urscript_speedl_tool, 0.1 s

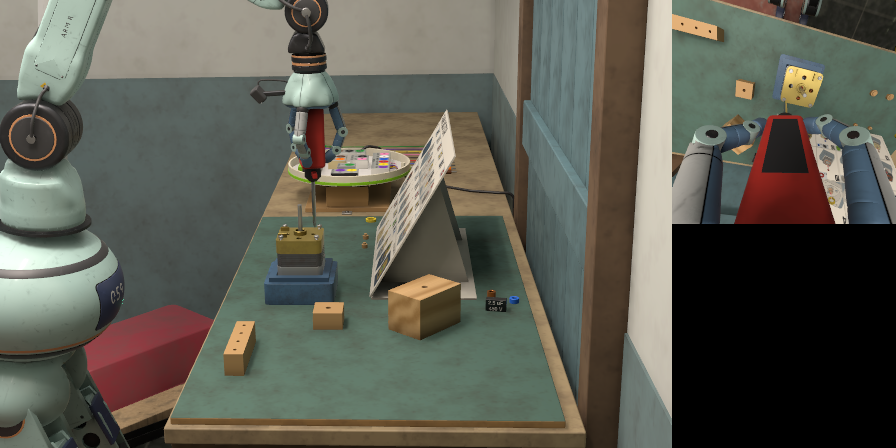R -50 416 1753, 1 100 0, 35 0 94, 38, tips 0 -28 145, 26 16 145, -20 12 145. Base. Camera 693, -1 29 96, 100 2 0

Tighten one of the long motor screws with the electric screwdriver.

speedl(in_tool([0.000, 0.000, 0.000, 0.00, 0.00, 0.00]), a=5)
rq_move(213)
set_thumb([0.000, 0.000, 0.000])
set_index([0.000, 0.000, 0.000])
set_middle([0.000, 0.000, 0.000])
set_base([0.000, 0.000, 0.00])
